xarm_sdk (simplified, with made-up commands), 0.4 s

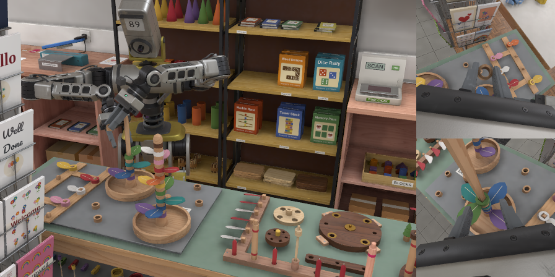R 437 -57 1049, 63 36 -69, 50 -86 1, 52. L 563 -65 1175, 37 -62 -69, -86 -51 0, 26. Base. Camera 2018 259 1800, -91 0 -42, 0 100 0
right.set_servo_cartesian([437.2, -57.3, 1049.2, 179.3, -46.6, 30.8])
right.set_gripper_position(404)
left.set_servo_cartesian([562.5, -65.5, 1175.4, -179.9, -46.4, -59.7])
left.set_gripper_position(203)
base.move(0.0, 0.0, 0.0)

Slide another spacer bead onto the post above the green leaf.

right.set_servo_cartesian([414.3, -107.2, 1048.2, 179.4, -46.6, 48.9])
left.set_servo_cartesian([506.3, -56.2, 1200.1, -180.6, -46.5, -58.5])
left.set_gripper_position(127)
base.move(-0.1, 0.0, 0.0)
